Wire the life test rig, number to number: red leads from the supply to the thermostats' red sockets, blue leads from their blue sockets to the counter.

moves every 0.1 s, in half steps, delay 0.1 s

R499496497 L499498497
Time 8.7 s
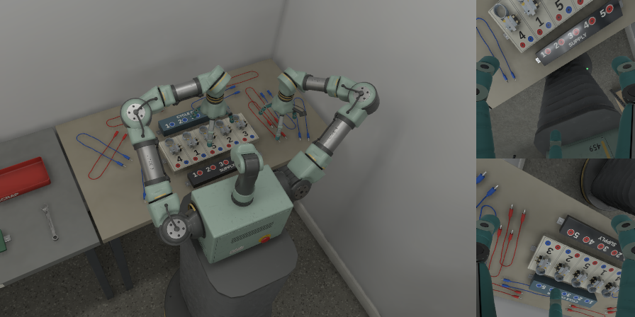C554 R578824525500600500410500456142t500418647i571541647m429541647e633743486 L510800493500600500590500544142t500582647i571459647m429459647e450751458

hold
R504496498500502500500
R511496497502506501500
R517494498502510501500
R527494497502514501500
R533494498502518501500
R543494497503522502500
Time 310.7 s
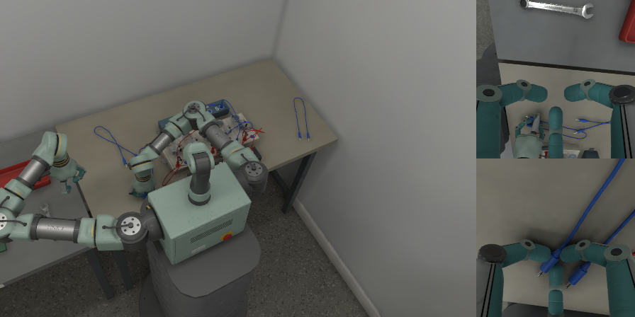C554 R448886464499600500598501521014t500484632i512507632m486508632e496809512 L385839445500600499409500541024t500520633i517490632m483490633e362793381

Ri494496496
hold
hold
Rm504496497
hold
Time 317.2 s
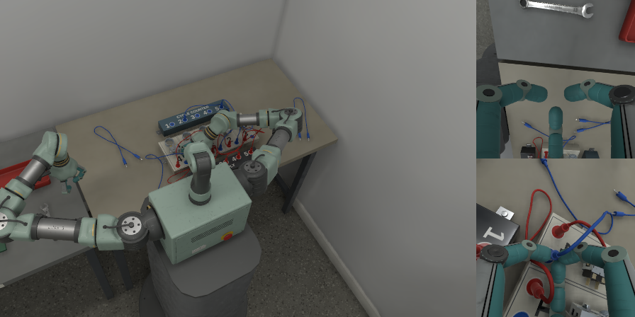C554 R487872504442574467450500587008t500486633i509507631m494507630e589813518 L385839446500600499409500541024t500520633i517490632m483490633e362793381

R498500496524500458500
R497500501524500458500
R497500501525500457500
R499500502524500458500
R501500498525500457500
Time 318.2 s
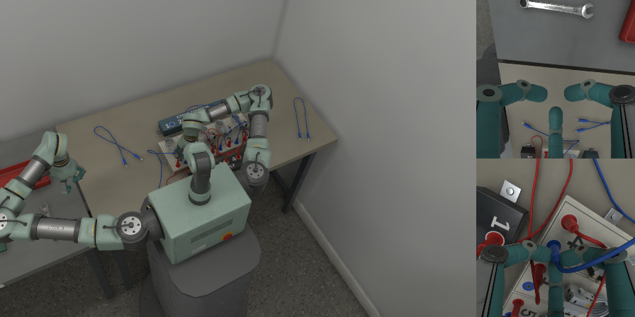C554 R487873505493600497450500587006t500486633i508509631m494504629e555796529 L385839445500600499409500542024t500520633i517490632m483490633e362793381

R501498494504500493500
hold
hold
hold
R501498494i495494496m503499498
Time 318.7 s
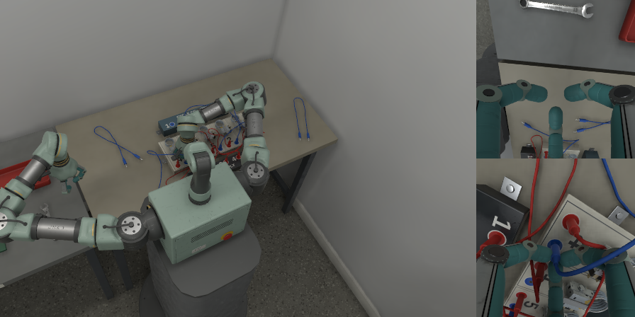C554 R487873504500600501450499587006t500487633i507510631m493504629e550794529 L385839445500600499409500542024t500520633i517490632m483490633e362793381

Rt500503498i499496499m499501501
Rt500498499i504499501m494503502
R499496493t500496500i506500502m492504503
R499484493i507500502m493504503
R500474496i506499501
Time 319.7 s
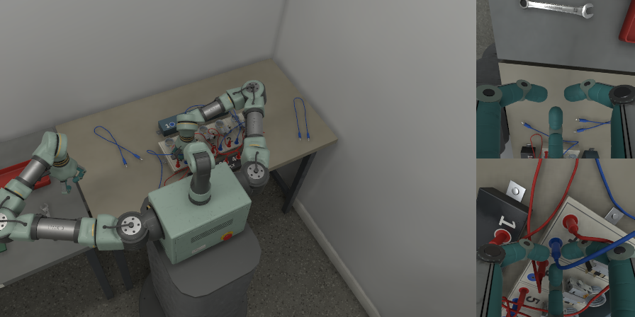C554 R487870503500600500450500587019t500483633i517507633m485509633e550792529 L385839445500600499409500541024t500520633i517490632m483490633e362793381

Rt500505500i494499500
Rt500502499i496499498m503498498
Rt500507495i490495492m510494492
R503502499t500501500i498499500m501500500
R503508499t500499501m499501502
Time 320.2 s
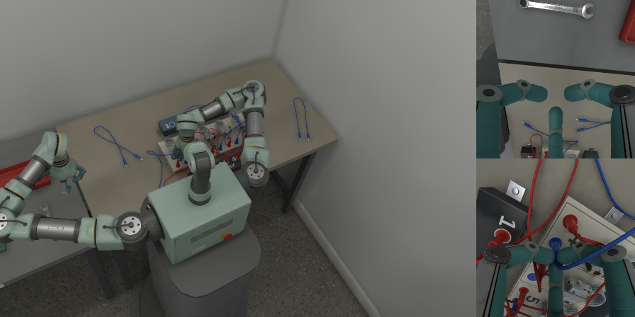C554 R487870504500600500450500587002t500491631i509505630m493504630e550792529 L385839445500600499409500542024t500520633i517490632m483490633e362793381

R503516499t500498502i501501503m497502503
R503520499
R503524499
R503528499i501500502m497501502
Rt500499502
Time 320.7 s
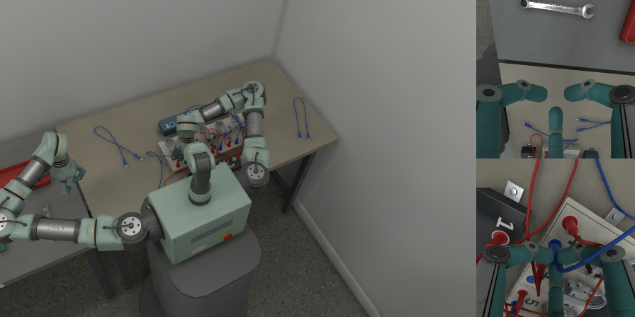C554 R486871504499600501450499587005t500489632i508505631m491505630e550793529 L385839445500600500409500541024t500520633i517490632m483490633e362793381

R504520498i503501504m497502504
hold
Ri504502505m497502505
Ri505502505
Ri505502506m497503506
R504512498t500490501i515507506m488508506
R502502497500500500500t500479502i525513505m478514506
R501494498t500478500i530516504m473517505
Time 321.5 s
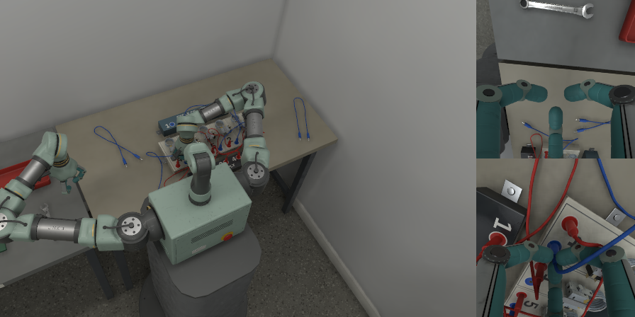C554 R486872504499600501450499587006t500487633i508505630m491505630e550794529 L385839445500600499409500541024t500520633i517490632m483490633e362793381

R500488500t500489499i524513499m475515504
R501478498t500497498m495503498
R502470497i507504497m505497497
R501452494t500501499i501501498m508495498
R497428489t500501500i497499499
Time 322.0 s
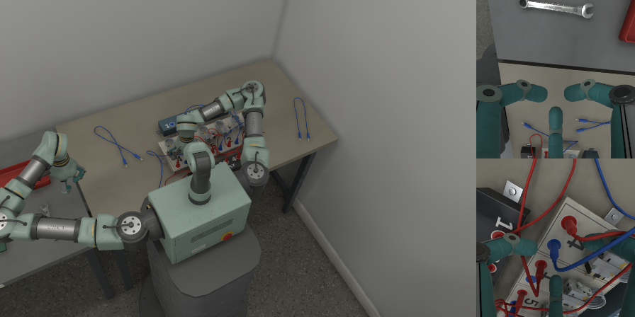C554 R486870504499600501450499587059t500468632i539522633m468519634e549793529 L385839445500600499409500542024t500520633i517490632m483490633e362793381

R485408471500506500500t500501500i495498500
R468396443500518500500i493497501
R458408421499542497500t500505500i485492501m507496500
R454432414499570495500t500509500i483490500m509494500
R456460420499594493500m504497500
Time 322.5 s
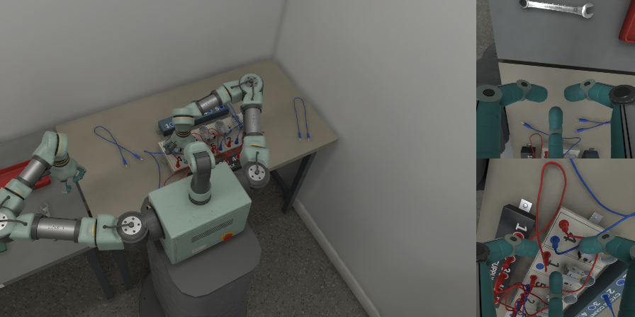C554 R482853496499600501459499591048t500470632i531518633m474515633e544782527 L385839445500600499409500541024t500520633i517490632m483490633e362793381

R460480429500606491500i495497499m505497500
R466492435501610489500m501499499
R468498438503610490500t500506497i494497496m508496495
R469502441505610491500t500501500i498499500m502499500
R468508443508610491500t500504498i492495496m508496496
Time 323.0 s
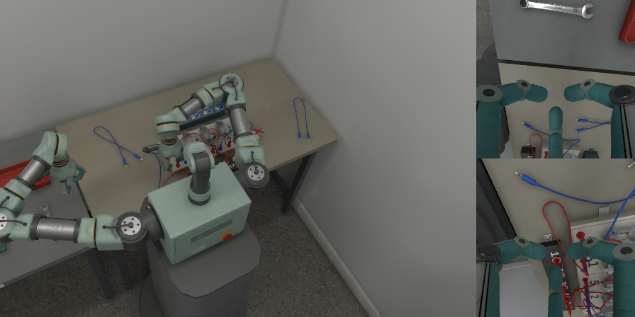C554 R473848481506600500529498596026t500479632i519511632m482510632e524783524 L385839445500600499409500541024t500520633i517490632m483490633e362793381

R470512444508610491500t500510494i485491490m515491490
R470518444510610490500t500502500i497498499m503498499
R470524444510610490500t500496503i506503504m493504504
R468532443513610489500t500493505
R467546440513604489500
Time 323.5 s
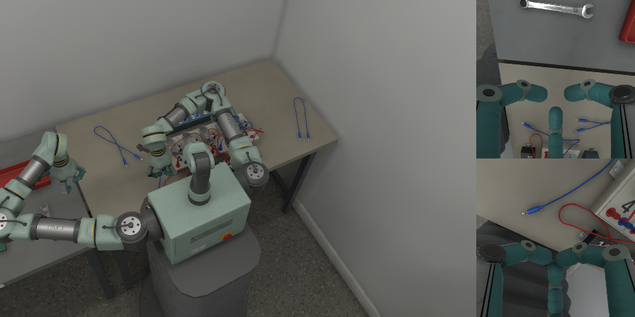C554 R466851469513599498588489546010t500484630i511506628m490505628e508790520 L385839445500600499409500542024t500520633i517490632m483490633e362793381

R467566437515592490500m497502502
R472580445511570493500
R480580459e465582473
R491562476503518499500e484562484
R499536490e493532492
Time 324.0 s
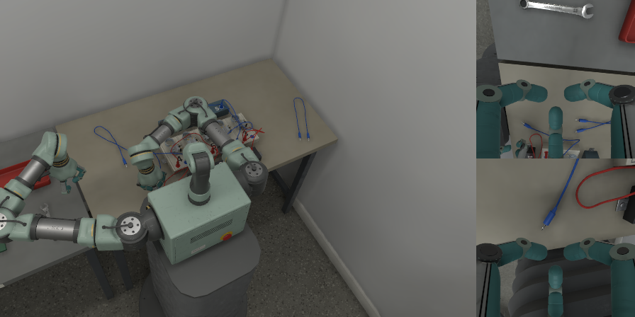C554 R460865458519598497597481487024t500480633i517510632m482510633e495805512 L385839445500600499409500542024t500520633i517490632m483490633e362793381

Re498510496
hold
hold
hold
hold
hold
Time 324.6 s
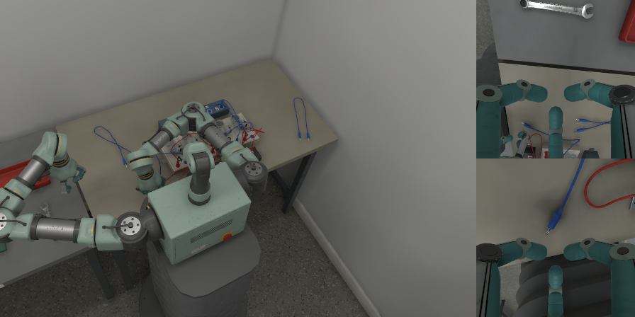C554 R459869456519598497597481485024t500480633i517510632m482510633e494810511 L385839445500600499409500542024t500520633i517490632m483490633e362793381

R504498500
hold
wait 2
R504514514
R504530525500502500500
R504552537
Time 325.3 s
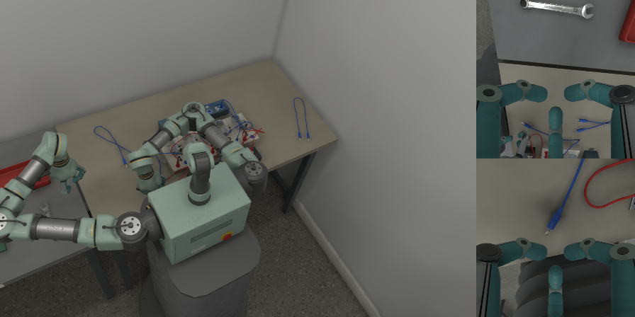C554 R459870457519598497597481485024t500480633i517510632m482510633e494810511 L385839445500600499409500542024t500520633i517490632m483490633e362793381

R506562538
R507560529
R508550518
R508536507
R506524501t500505500i497498501m504498500
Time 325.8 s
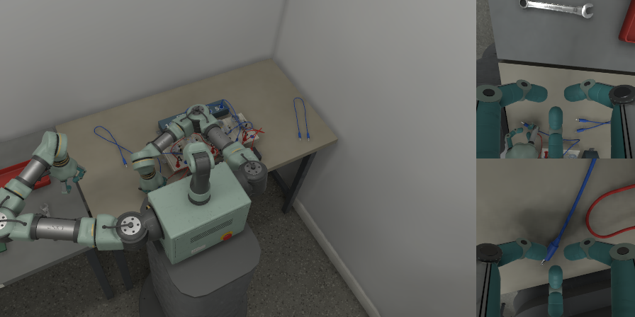C554 R460882464519598497597481484024t500480633i517510632m482510633e499816513 L385839446500600499409500542024t500520633i517490632m483490633e362793381

Rt500506500i496498501
R504506500i496498500m505497500
Rt500504500i495498500m505497500
Rt500499500i498499499m502499499
R503500499t500501498i496497497m504497496
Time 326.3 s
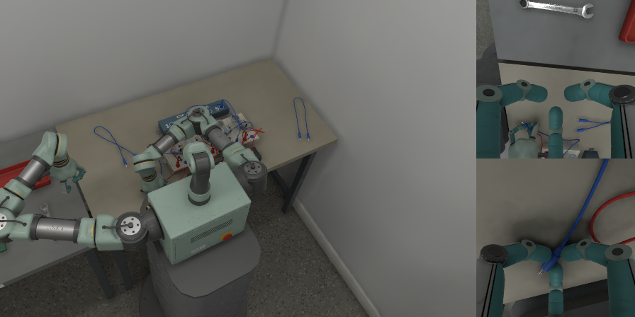C554 R460885464519598497597481484015t500486632i514508633m486509633e500818513 L385839445500600499409500541024t500520633i517490632m483490633e362793381

Rt500503497i494496495m507495494
Rt500505497i494496495
Ri495496497m506495496
Rt500506498i497496498m504495497
Rt500505498m502494497
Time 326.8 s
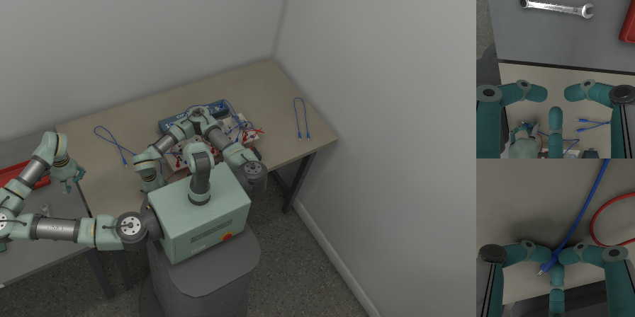C554 R460885464519598497597481484009t500486631i509507631m490508631e500818513 L385839445500600499409500542024t500520633i517490632m483490633e362793381

hold
hold
hold
R503496499i498495497m502493497
R503488499
R503476499
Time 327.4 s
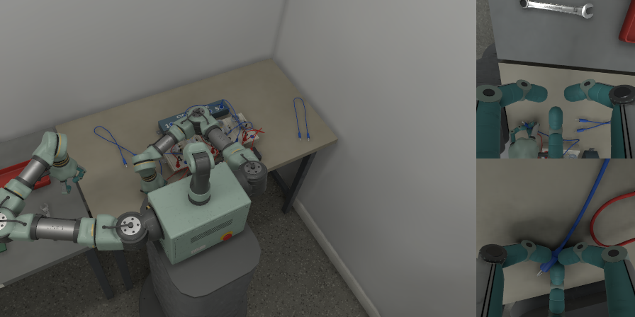C554 R460885464519598497597481484009t500486631i509507631m491508631e500818513 L385839445500600499409500542024t500520633i517490632m483490633e362793381

R503454499
R503440499i499495498m501493497
R503448499
hold
hold
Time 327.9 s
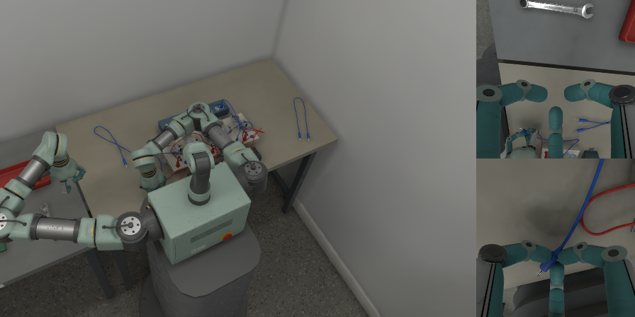C554 R460877464518598497597481484009t500485632i509507631m490507631e500812514 L385839445500600499409500542024t500520633i517490632m483490633e362793381

hold
hold
hold
R504492500t500506496i500494498m501493497
R506464506
R510430519501498503500
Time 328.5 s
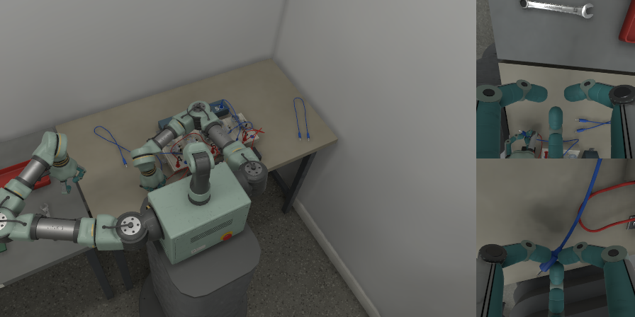C554 R460876464519598497597481484009t500485632i509506631m490507631e500812514 L385839445500600499409500541024t500520633i517490632m483490633e362793381

R522400550501486510500e551428536
R537386581503474520500
R550392614508458530500
R559404635512446539500
R565424649519436543500
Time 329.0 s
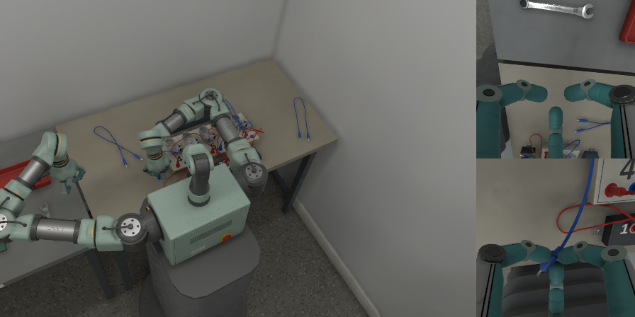C554 R465858476509600500599491496010t500485631i510506631m490507631e512797522 L385839445500600499409500541024t500520633i517490632m483490633e362794381

R568440656524432543500
R569456661531430543500
R570468664537430544500
R569478666543430543500
R571488667549432539500
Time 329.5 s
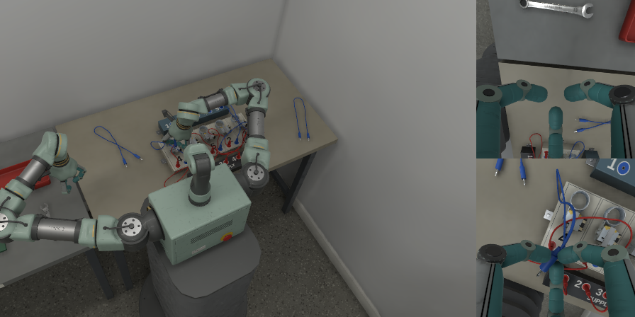C554 R476845509474596513588518544010t500485631i510506631m490507631e557789528 L385839445500600499409500541024t500520633i517490632m483490633e362794381

R571498667553436537500
R571508667556440534500
R569518666559444534500e617546440
R567526662559450529500
R562534650554460526500
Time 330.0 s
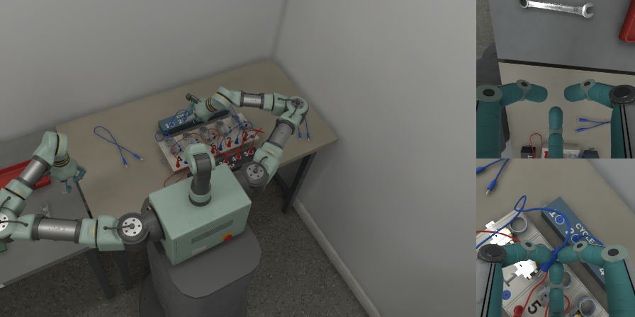C554 R489845544441577524553514584010t500485631i510506632m490507631e593800517 L386839445500600499409500541024t500520633i517490632m483490633e362794381

R555544637548470520500
R546556621537480516500
R540566603526488510500
R529572574
R518568545
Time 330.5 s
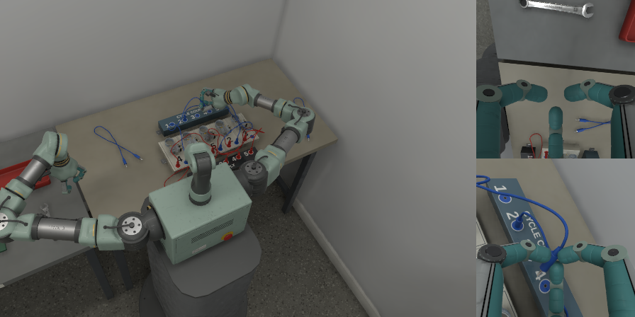C554 R500855573425559530533493594010t500485631i510506632m490507631e599808513 L386839446500600499409500542024t500520633i517490632m483490633e362793381

R507546520
R503522506
hold
hold
hold
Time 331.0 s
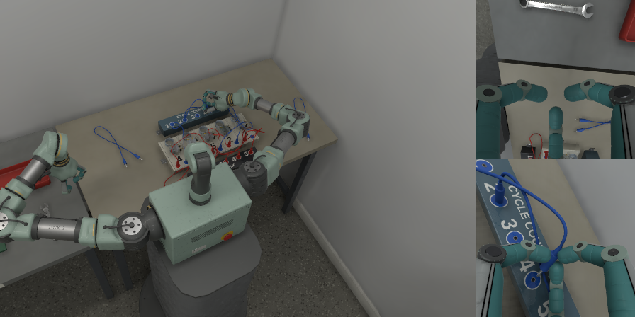C554 R502865580424557531532491594010t500485631i510506632m490507631e596814513 L386839446500600499409500542024t500520633i517490632m483490633e362793381

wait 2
R498496496
R497496494
hold
Rt500507496m500493498
hold
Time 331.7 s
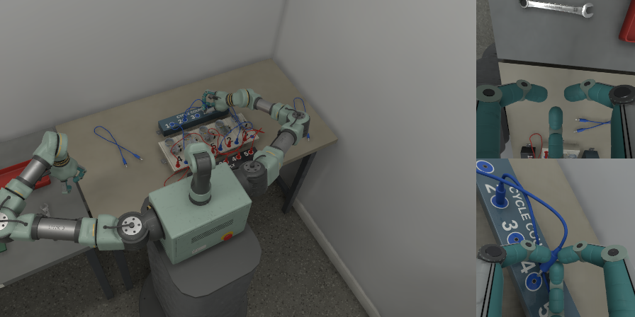C554 R501865579424557531532490594010t500485631i510506632m490507631e596814514 L386839446500600499409500541024t500520633i517490632m483490633e362793381

hold
hold
hold
R505506499503500499500
R510516499503498499500
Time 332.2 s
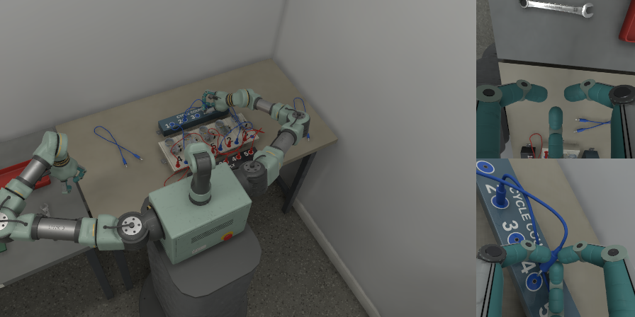C554 R501865579424557531532490594010t500485631i510506632m490507632e596814514 L386839446500600499409500542024t500520633i517490632m483490633e362793381

R513520498
R512514495
R513504494499502502500
R516498493495504501500
R521494491489506499500t500507497i494497495m506496495
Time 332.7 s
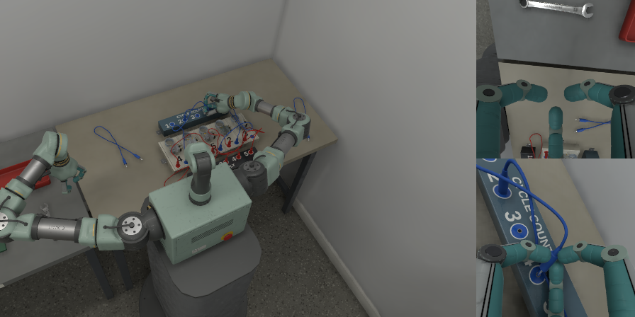C554 R504868579424557531532490594010t500485632i510506632m490507632e597815513 L386839446500600499409500542024t500520633i517490632m483490633e362793381

R527494490483506493500
R531498490479504484500
R531502490478504478500
R524506491480502475500
R511506493485502473500
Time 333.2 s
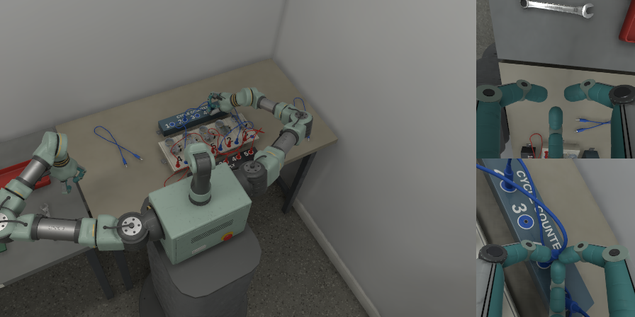C554 R509867577430566527534498594007t500486633i510507631m494506628e599812512 L386839445500600499409500541024t500520633i517490632m483490633e362793381

R500504496487500470500
R498504496487500463500
R497504498483500458500
R497504501483500453500
R499504502483500453500
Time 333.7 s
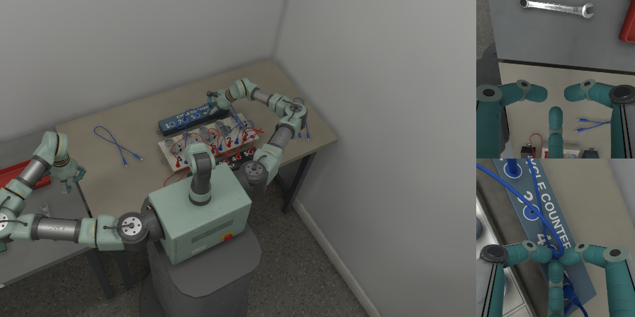C554 R510868576448583519534500594006t500486632i510508630m494504628e592806517 L385839445500600499409500541024t500520633i517490632m483490633e362793381

R501504503483502453500
R502506501483502453500
R502506501483500453500t500505497i496496499m500500501
R499506497483500453500
R498506496485500454500m502499500
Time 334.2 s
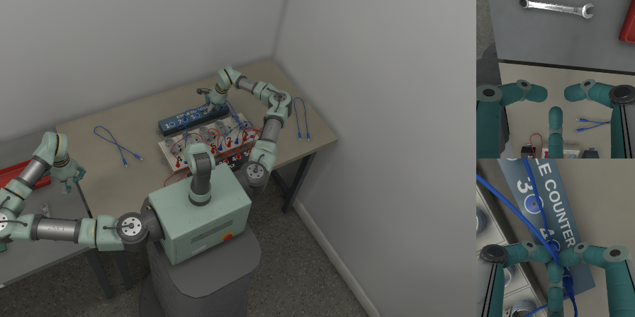C554 R510868577477597508534500594006t500486632i509507629m493504628e576799524 L385839445500600499409500542024t500520633i517490632m483490633e362793381

R496506495487500463500
R493506496489500471500t500507496i496495500m504498497
hold
hold
Ri498495501m506497496
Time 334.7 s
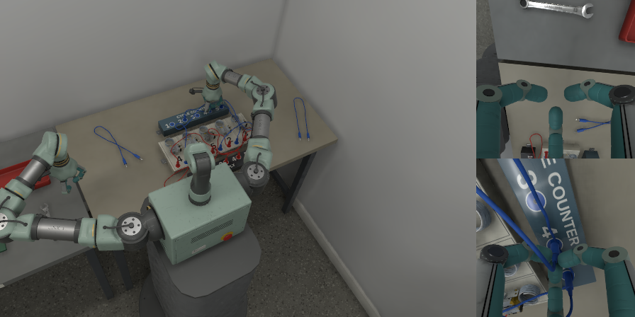C554 R509868576499600501535500594006t500487632i507508628m492504630e561794528 L385839445500600499409500542024t500520633i517490632m483490633e362793381

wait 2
R500500496t500503498i499497500m503499497
R499494495t500500499i499500500m500500499
R499492495t500498500i501501500m499501500
Rt500497500i503501500m497501500
Rt500495501i504502500m497502500
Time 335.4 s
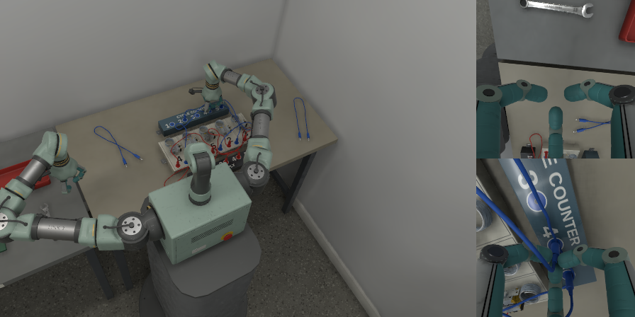C554 R509868576500600500534500594007t500487632i507508629m491505630e560794528 L385839446500600499409500541024t500520633i517490632m483490633e362793381

Ri502501500
Ri503501501m496502501
R503498499i504500503m496502502
R503506499i505500503m496502502
R501514498i504500503
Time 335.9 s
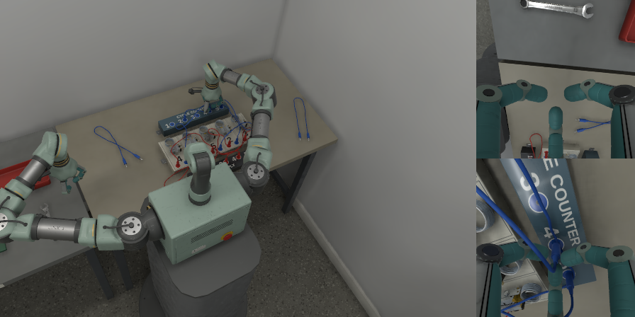C554 R509867576500600500534500594016t500482633i511509629m487507631e560793528 L385839445500600499409500541024t500520633i517490632m483490633e362793381

R501522498
R501524498m499501501
R501518498
hold
Ri501500500
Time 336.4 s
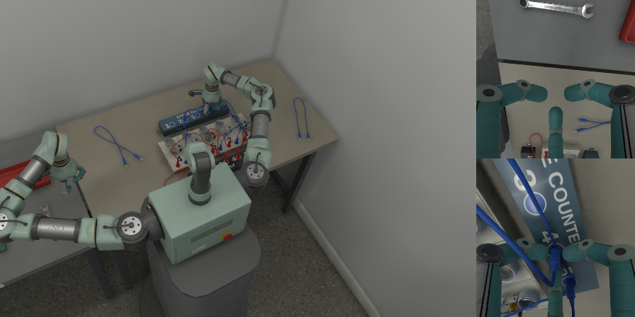C554 R509872576500600500534500594020t500481633i515509632m484509633e559796528 L385839445500600499409500541024t500520633i517490632m483490633e362793381

hold
Rt500505500i496497500m505498500
hold
Rt500505500m505497500
Rt500505500i496498500m505497500
Rt500504500i496498500m504497500
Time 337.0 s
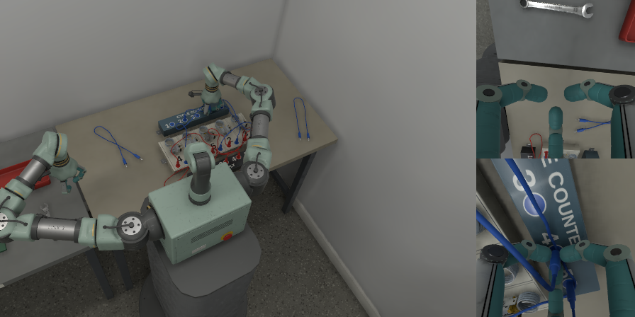C554 R509872576500600500534500594012t500486633i512507632m488507633e559796528 L385839445500600499409500542024t500520633i517490632m483490633e362793381

Rt500499499i496498500m500500499
Rt500507494i491495492m510494491
Rt500515488i482489482m519489481
Rt500516488i481489481m521488480
Rt500513490i483490485m518489484
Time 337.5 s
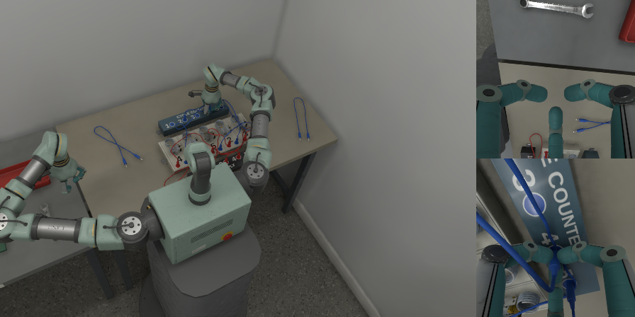C554 R509872576500600500534500594007t500488632i509506632m490506632e559796528 L385839446500600499409500541024t500520633i517490632m483490633e362793381

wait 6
R502494497
hold
hold
hold
hold
hold
R504494498
hold
hold
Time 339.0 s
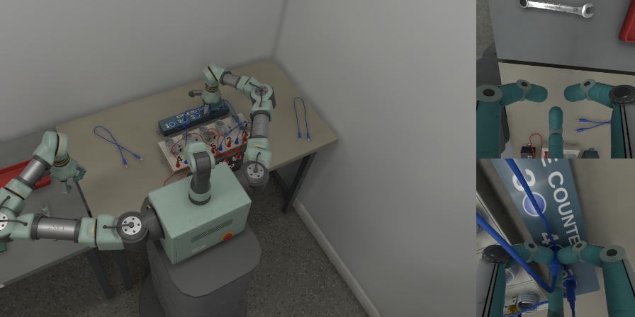C554 R509872576500600500534500594006t500488632i510505632m490506632e560796528 L385839446500600499409500541024t500520633i517490632m483490633e362793381

R503486495t500514490i482489482m519488483
R503480495500502500500t500516488i480488479m521487480
R503472495t500518486i478487476m523486477
R503466495t500518485i477487474m524485475
R503464495
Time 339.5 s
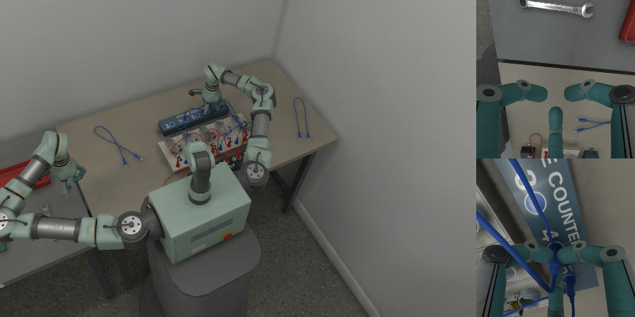C554 R509870576500600500535500594006t500489632i510505632m491506632e560795528 L385839446500600499409500542024t500520633i517490632m483490633e362793381

R502464497i477487477m524486476
R501460498t500515489i481489483m520488482
R501460498t500514490i482490484m519488483
R501468498
hold
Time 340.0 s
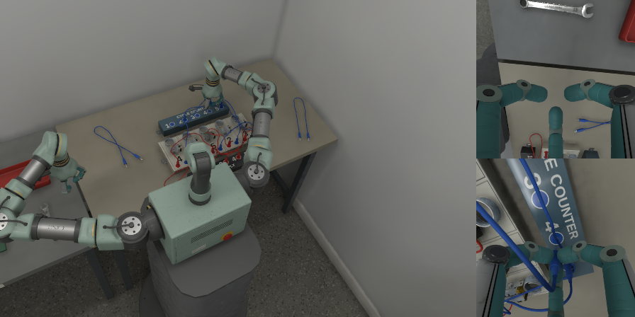C554 R509862576500600500535500594006t500489632i510505632m491506632e561791528 L385839446500600499409500541024t500520633i517490632m483490633e362793381

hold
hold
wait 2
R501498498
R500500500
hold
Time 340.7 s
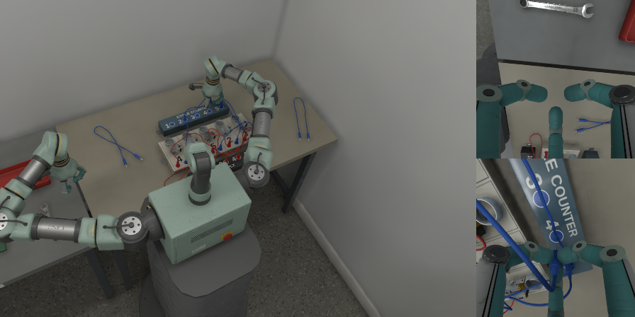C554 R509861576500600500535500594006t500489632i510505632m491506632e561790527 L385839446500600499409500541024t500520633i517490632m483490633e362793381

hold
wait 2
R501502494
R499506490
R498512487
R498516487
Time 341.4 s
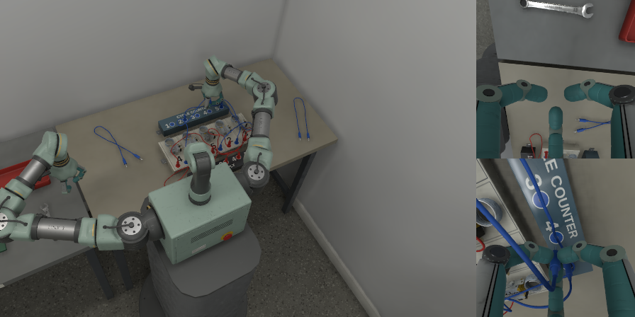C554 R509862575500600500535500594006t500489632i510505632m491506632e561790528 L385839445500600499409500541024t500520633i517490632m483490633e362793381

R499524490498500499500
R501528494
R500522496
hold
hold
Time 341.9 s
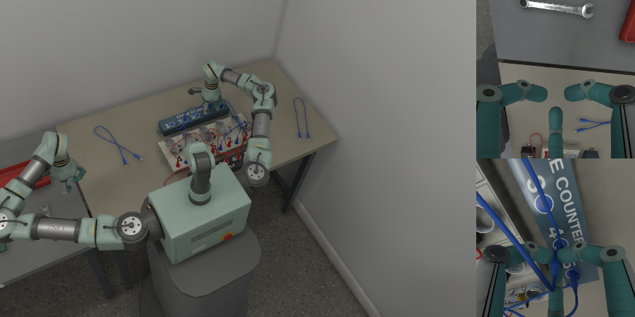C554 R509867574500600499535500594006t500489632i510505632m491506632e560793528 L385839445500600499409500541024t500520633i517490632m483490633e362793381

hold
hold
hold
R501500498502500501500
R501502498
R501504498
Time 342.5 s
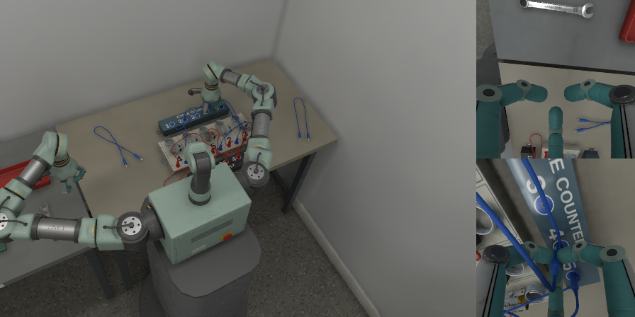C554 R509868574500600500535500594006t500489632i510505632m491506632e560793528 L385839445500600499409500542024t500520633i517490632m483490633e362793381

R501504498
R501504498
R501504498
hold
R501502498
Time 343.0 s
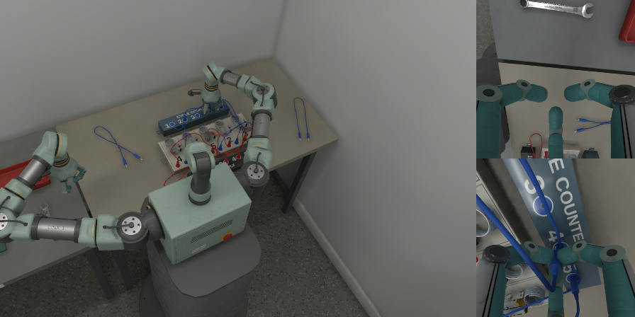C554 R508869574500600500535500594006t500489632i510505632m491506632e561794528 L385839445500600499409500541024t500520633i517490632m483490633e362793381

R502498497
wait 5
R503496499
R500496500
R494496503
R486496508
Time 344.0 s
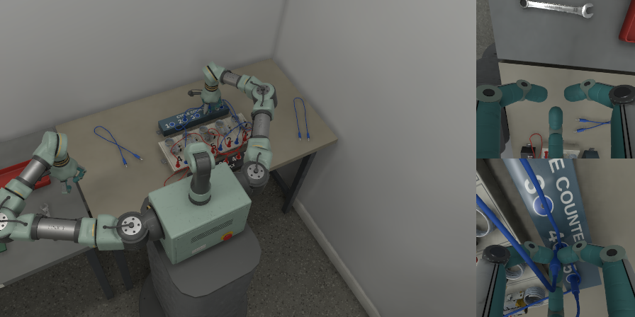C554 R509869574500600500535500594006t500489632i510505632m491506632e561794528 L385839445500600499409500542024t500520633i517490632m483490633e362793381

R481496510
R478496510
R477496512
R477498512
R480498511
